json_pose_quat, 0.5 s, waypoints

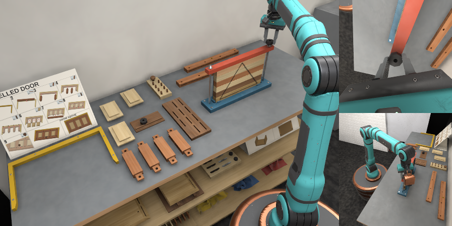R 689 -248 265, 0 0 -100, 78 62 0, 34. Base. Camera -309 616 915, 72 -22 -66, -35 -93 -8
{"arm": {"position": [0.689, -0.248, 0.265], "rotation": [0.001, 0.434, 0.901, -0.001], "gripper": 0.034}, "base": [0.000, 0.000, 0.000]}

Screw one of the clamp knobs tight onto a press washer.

{"arm": {"position": [0.689, -0.247, 0.264], "rotation": [-0.001, 0.875, 0.485, -0.002], "gripper": 0.000}}
